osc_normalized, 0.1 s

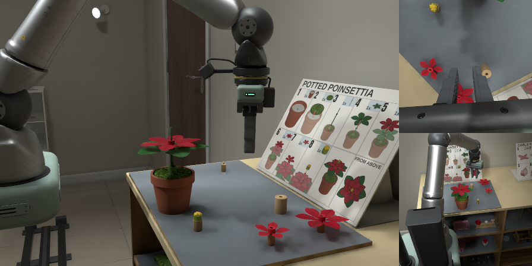R 501 -282 989, 0 0 -100, 48 87 0, 20. Base. Camera 154 -940 1178, 34 92 -22, 94 -35 -1

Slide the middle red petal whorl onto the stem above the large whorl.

[0.094, -0.084, -0.071, 0.000, 0.000, 0.000, 0.64, 0.000, 0.000, 0.000]
